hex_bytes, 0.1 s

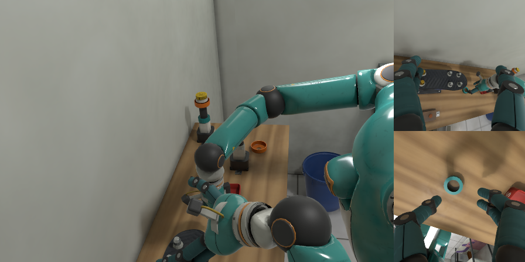R -33 770 698, -1 100 2, -29 -2 96, 63, tips 0 -41 145, 12 39 146, -12 40 146. L -77 461 425, -69 49 53, 34 -43 84, 126, tips 0 75 145, 12 -74 147, -12 -74 147. Base. Camera 1650, -6 55 83, 99 11 0

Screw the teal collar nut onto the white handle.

81E7CF8498058037F77F1800800800800800800800800800800800800800800800000800800800800800800800800800800800800
